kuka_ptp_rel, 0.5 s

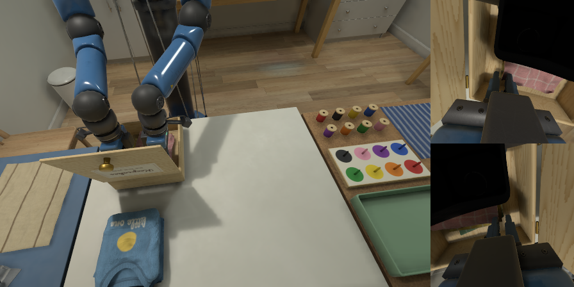R joints -12 10 79 1 -80 -78, 521 -114 58, 15 5 -99, 99 0 15, 16. L joints -27 17 70 -1 -77 -63, 520 -1 58, 15 -6 -99, -99 0 -15, 16. Torso joints 788. Base. Camera 881 145 609, -58 4 -81, 12 99 -4

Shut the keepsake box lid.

R: PTP_REL {A1 -0.82, A2 -4.83, A3 18.26, A4 -1.31, A5 -6.96, A6 0.71}
L: PTP_REL {A1 -1.74, A2 -5.22, A3 19.42, A4 -3.21, A5 -8.42, A6 1.09}
